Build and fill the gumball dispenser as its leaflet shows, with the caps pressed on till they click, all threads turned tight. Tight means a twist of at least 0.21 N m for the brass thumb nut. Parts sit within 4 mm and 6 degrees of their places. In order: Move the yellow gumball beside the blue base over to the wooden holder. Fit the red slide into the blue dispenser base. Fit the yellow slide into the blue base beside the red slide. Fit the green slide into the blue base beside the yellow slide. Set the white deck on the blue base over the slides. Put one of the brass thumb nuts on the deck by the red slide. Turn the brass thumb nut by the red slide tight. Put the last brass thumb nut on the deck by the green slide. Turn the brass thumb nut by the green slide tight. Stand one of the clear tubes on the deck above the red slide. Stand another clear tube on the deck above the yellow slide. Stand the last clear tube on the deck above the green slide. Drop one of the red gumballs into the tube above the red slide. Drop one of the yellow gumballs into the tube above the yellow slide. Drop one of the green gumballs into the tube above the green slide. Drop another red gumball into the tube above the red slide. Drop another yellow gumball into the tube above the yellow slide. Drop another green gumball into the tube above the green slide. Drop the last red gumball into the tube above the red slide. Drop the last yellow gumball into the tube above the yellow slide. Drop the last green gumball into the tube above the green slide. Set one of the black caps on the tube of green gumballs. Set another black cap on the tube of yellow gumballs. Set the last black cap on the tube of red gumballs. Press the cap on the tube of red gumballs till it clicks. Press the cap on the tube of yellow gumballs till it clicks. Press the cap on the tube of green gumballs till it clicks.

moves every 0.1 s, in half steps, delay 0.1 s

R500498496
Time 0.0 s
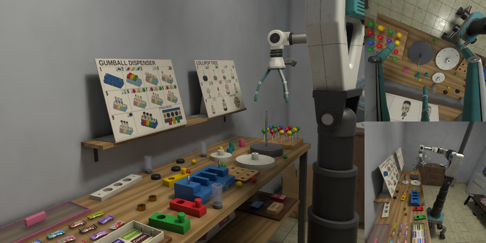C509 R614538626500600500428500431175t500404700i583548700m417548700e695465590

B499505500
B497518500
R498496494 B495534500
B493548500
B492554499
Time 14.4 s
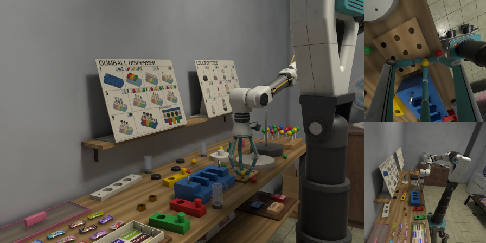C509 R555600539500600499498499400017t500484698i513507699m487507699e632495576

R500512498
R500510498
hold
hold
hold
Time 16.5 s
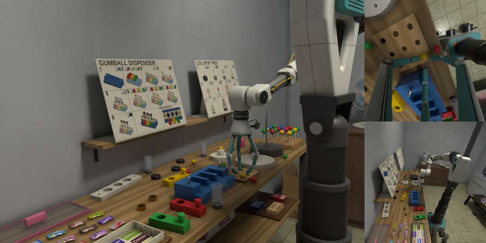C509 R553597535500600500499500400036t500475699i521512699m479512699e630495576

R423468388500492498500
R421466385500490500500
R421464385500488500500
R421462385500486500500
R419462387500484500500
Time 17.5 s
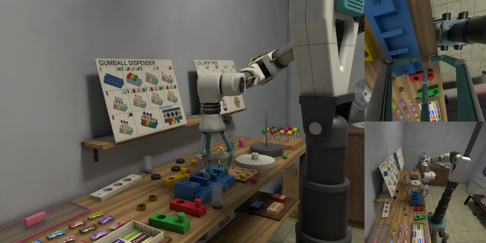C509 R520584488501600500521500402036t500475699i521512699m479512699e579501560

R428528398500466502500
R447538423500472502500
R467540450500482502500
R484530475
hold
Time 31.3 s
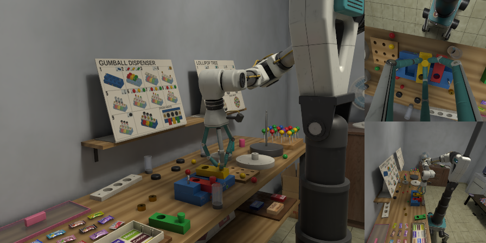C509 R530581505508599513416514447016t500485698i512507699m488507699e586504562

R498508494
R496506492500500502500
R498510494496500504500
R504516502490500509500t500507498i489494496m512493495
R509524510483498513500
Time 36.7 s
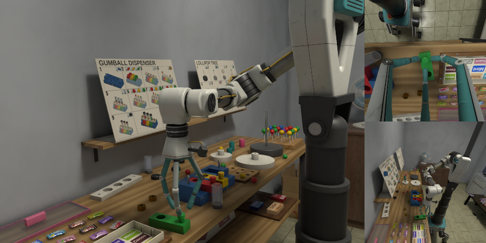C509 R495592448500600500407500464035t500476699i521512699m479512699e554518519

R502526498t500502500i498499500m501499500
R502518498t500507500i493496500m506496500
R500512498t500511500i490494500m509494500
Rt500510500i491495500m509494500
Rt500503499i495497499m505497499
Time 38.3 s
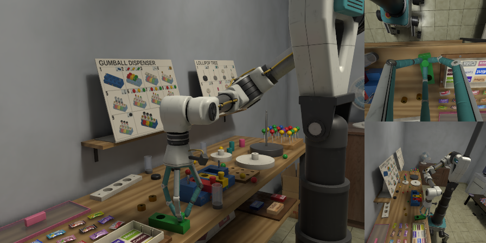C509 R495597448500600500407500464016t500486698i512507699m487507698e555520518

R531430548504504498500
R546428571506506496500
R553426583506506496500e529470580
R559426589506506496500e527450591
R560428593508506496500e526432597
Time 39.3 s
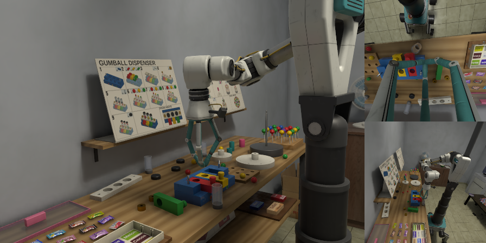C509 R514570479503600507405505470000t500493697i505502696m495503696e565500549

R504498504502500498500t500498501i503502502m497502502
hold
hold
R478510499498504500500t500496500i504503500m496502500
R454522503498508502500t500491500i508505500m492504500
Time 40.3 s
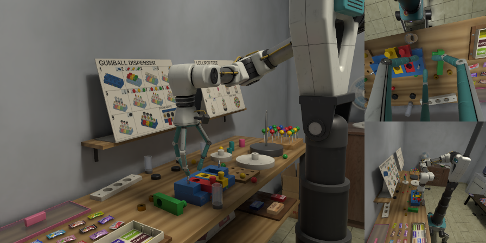C509 R500578484504600504402504479048t500469699i526515700m474515700e562502546

R386560507494518506500
R414556505496514506500m498501500
R444552501498510506500
R474536500
hold
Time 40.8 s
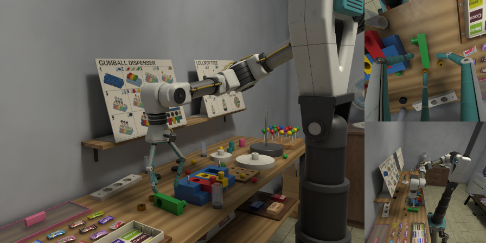C509 R479591485501600500400501491070t500459699i536521700m464520700e555506534

R498504498
hold
R500498498500500500500
hold
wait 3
R502516500
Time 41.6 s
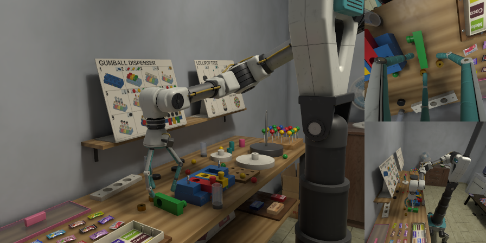C509 R478593485500600500400500492070t500459699i536521700m464520700e555507533

R502534500e502508494
R504542498
R502534496
R507520490
R515508483
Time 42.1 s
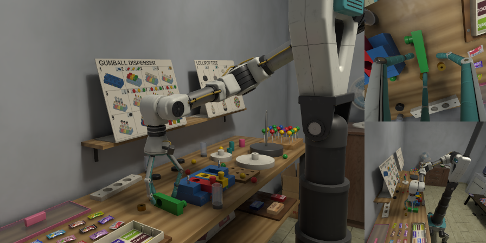C509 R478599485500600500400500492070t500459699i536521700m464520700e555509532

R521502479
R521498477
R511498479
R497498482
R487492485
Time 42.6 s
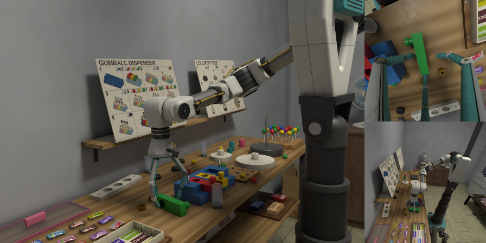C509 R481600481500600500400500492070t500459699i536521700m464520700e556511532

R481486483
R479482481
R477482477
R476488475
R476492475
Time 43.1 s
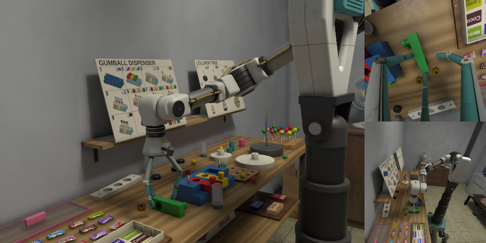C509 R477598478500600500400500492070t500458699i536521700m464520700e552510527

R479496477
R483498481
R489498487
hold
hold
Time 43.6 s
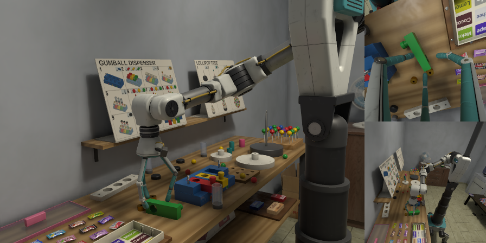C509 R473597474500600500400500492070t500458699i536521700m464520700e550509523

hold
hold
R500498498
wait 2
R502484498498506500500
R504474496496512500500t500503500i497498500m503499500
R508474496494524500500t500505500i496497500m505498500
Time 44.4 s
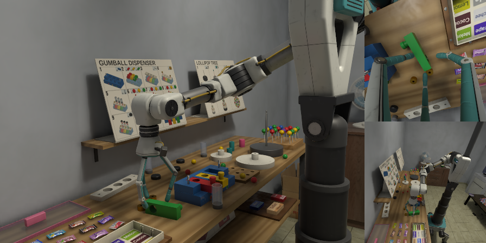C509 R473596474500600500400500494070t500458699i536521700m464520700e550509523

R512484495492536500500t500505500i496497500e513506517
R514494495490544499500t500501500i499499500m501500500
R514498495488548499500t500505499i493496499m506496499
R514498493488548499500t500502500i498499500m502499500
R516500493488548501500t500505499i494497499m506496499
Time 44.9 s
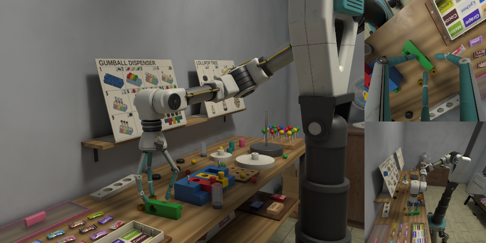C509 R475594473499600493402501521056t500465699i529517699m470517699e553511526

R514498493488548501500t500500501i501501500m499500500
R516500493488548501500
R514498495488548499500
R516500493488548499500
R516498493488548499500e533526514
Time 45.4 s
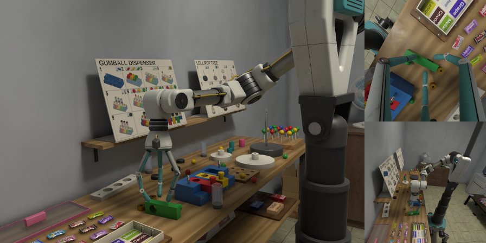C509 R478594471495599484417505556055t500466700i529517699m471517699e561518530

R516500493488548501500
R514498493488546501500
R514500493488544501500
R514500493490538499500
R510498493492530498500
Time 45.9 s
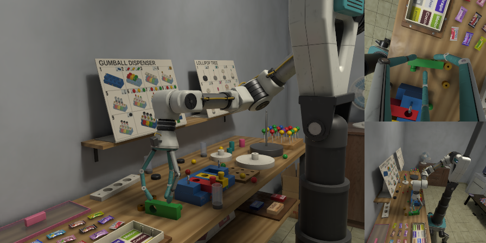C509 R481594470490597479438510577055t500466700i529517699m471517699e567523531

hold
R502498496498508500500
hold
hold
hold
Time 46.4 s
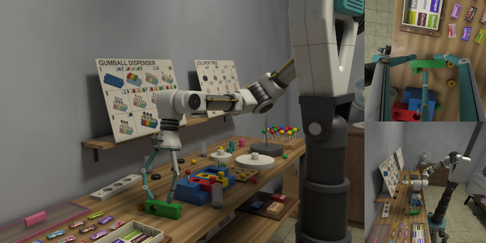C509 R482594470488597477446513583055t500466700i529517699m471517699e570526532

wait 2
R502514498
R502526498
R502538498502502500500
R500536498t500504499i498499500m502499500
R502528498t500509499i493496500m507496500
R502516498500500500500t500512500i490494501m510495501
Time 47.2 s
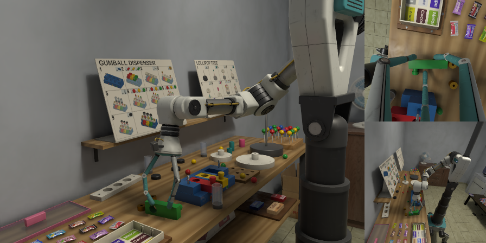C509 R482599470488597478447513584052t500468699i528516699m471516699e571529530

Rt500511500i490494500m510495500
Rt500502499i497498499m503499499
Rt500505498i493496497m508495497
Rt500509497i488494496m514492495
Rt500511497i487494496m515491495
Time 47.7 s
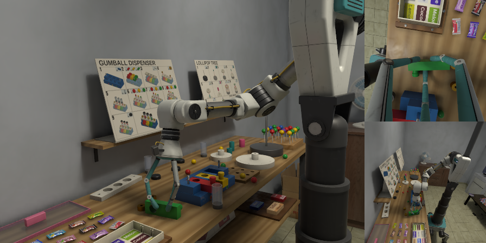C509 R482601470488597477447513584033t500478698i519510699m479513699e572529530

Rt500510498i487496497m517490495
Rm519488494
Ri489500497m520487493
Rt500507498m519487494
Rt500508498i488501497m517487494
R500492498502498500500
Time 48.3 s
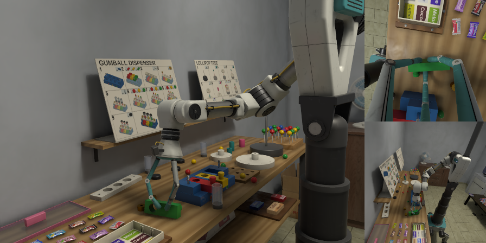C509 R482601470488597477447513584024t500484698i514505697m479513699e572529530

R500478496506494502500i488502498m518487494
R502470496512486503500e483478509
R504476496520478505500
R506488498528470506500t500507497i489494495m520489493
R506498496533466508500
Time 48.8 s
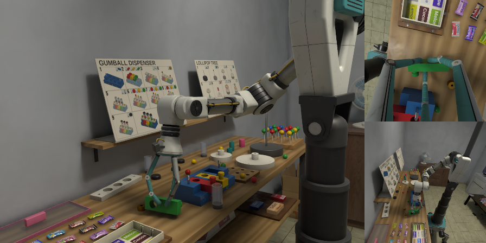C509 R482597470487598484440505580024t500485698i512507698m478512700e568525531

R506500496535464508500
R506500496535464508500i491500498m520487493
R508502496532464506500
R508502498532464506500i491502498m519486493
R508502498533464508500
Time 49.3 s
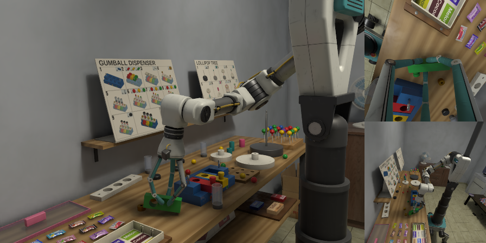C509 R483598471483599502423486562021t500486697i512503696m479513700e564522529

R508502496535464508500e478480495
R510502497535464508500i490503498m518486493e478478495
R510502497533464508500e478480495
R510504497533464508500e480482493
R510504497533464508500
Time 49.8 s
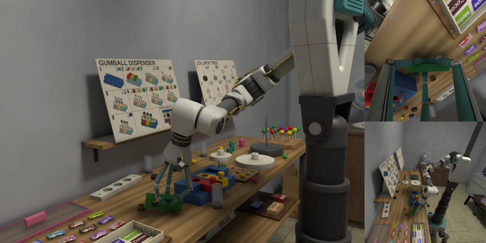C509 R484598472473594521411468532021t500486697i511503696m478512700e559518528

R510504497535464508500
R510504497533464508500
R510504497532464506500
R510504499532466506500i491504498m519486493
R510504499535466508500
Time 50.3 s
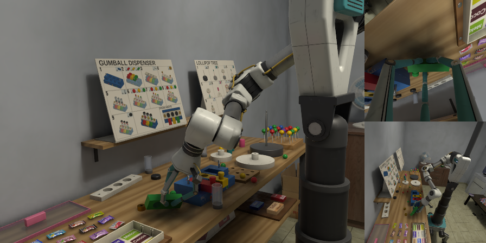C509 R485599473462586533409459502021t500486697i511504696m478512700e557516526

R510504499535464508500e508516492
R510506501533464508500i492497497m521490493e522532495
R512506501532466506500e532540498
R510510501528470506500e528534498
R506516500522476507500e522528495
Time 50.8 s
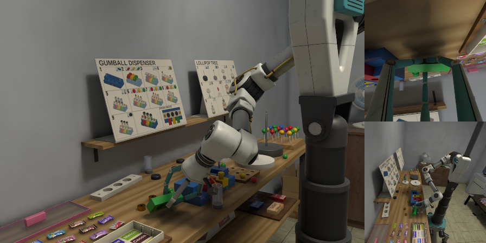C509 R486599474448575541415457469021t500486696i511502696m479513700e558519525

R504518500514484505500i490501497m517486493e520526497
R502514500e520522497
R502506498504496500500e520522499
Re520520499
Ri490502498
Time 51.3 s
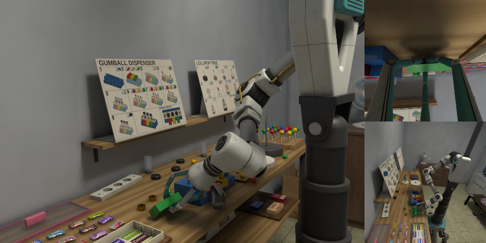C509 R487602475441569542421459455021t500486697i511502696m479512700e562524524

hold
hold
Rt500507498i490502497m517486493
hold
hold
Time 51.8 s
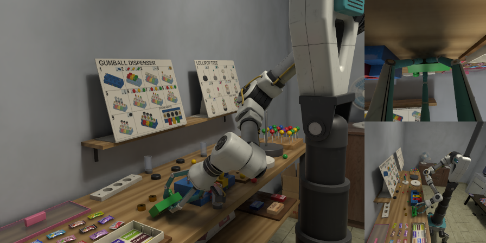C509 R487602475441569542421459455021t500486697i511502696m478512700e564526524

R502506496504500506500e510514493
R504512496507500510500e517526485
R506514494507500510500t500506499i492499498m521490494e523532483
R504510494506500508500i493499498e521528485
Rt500501500i498502500m515493496
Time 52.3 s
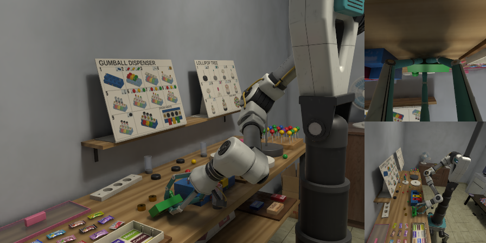C509 R487603474438565544422457454020t500486697i510503696m477512700e566529522

R500502498t500492501i506508502m504497498
Rt500487502i512512503m497501499
Rt500487502i513513503
Rt500491502i510510502m496501500
Rt500497501i504504501
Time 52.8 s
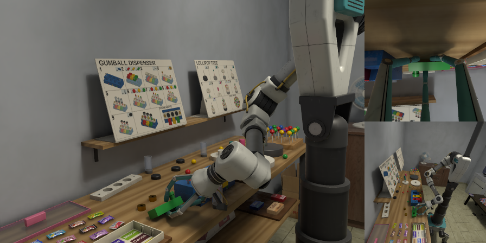C509 R487604474437563545423457453039t500474699i522512699m477514699e568531521

Rt500497501i501500500m499500501
R502500498t500497501i499498500
R508494494e510506499
R515484489t500496501i499499500e518514499
R523476483e526522496
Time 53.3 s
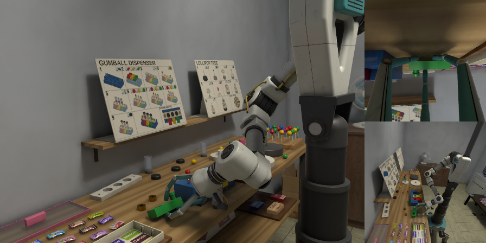C509 R488603474437564545423457453045t500471700i525514700m475514700e569532521

R525470478t500499500e522520497
R519476483t500502500
Rt500502499
R502494496
hold
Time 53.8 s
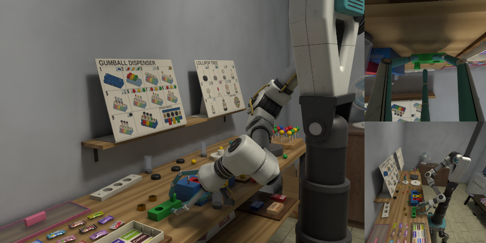C509 R492599471437563545423457453045t500471700i525514700m475514700e572535520

hold
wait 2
R498494502496500494500i499500500m501499500
R496488508491500487500t500504499i493496498m507496498
R493480516483500477500t500502500i498499500m503499500
R491474521478500469500t500502500i497498499m503499499
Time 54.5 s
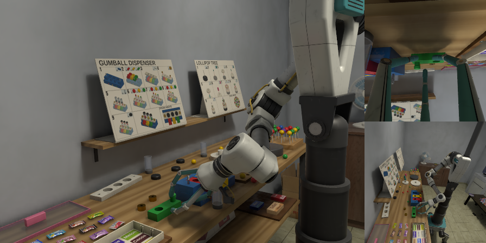C509 R492599472439566544422458454041t500472699i524514699m477513699e572534521

R487470523476498465500t500507499i492496498m508496498
R487470525474498464500t500500501i499500500m501499500e493464545
R485470525474498464500t500505499i494497499m506496499
R488470527474500462500t500497501i505502502m495503502
R487470525474498462500t500499500
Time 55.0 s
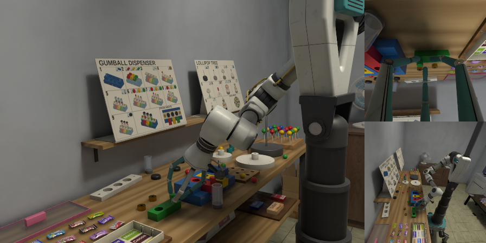C509 R490595476457585530414471459030t500477699i518511698m483510698e571528530

R485470525474498462500
R485474525474498464500
R485478525476500465500
R489494519480500471500
R493508512485500479500
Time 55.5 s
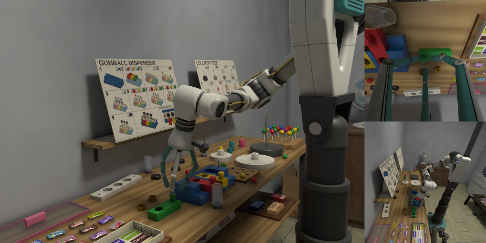C509 R489590481482597513408488462036t500476699i521512700m479512700e568522535

R496512504
R498508500
hold
R500500498
hold
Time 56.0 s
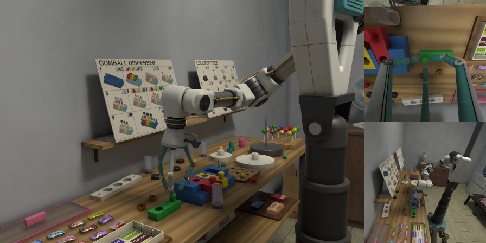C509 R489592482491599506407494463036t500476699i521512700m479512700e567521535

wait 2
R498508498500498498500
R498518500
R496526500
R498528500t500502500i497499500m503498500
R498520500t500508500i492496500m508495500
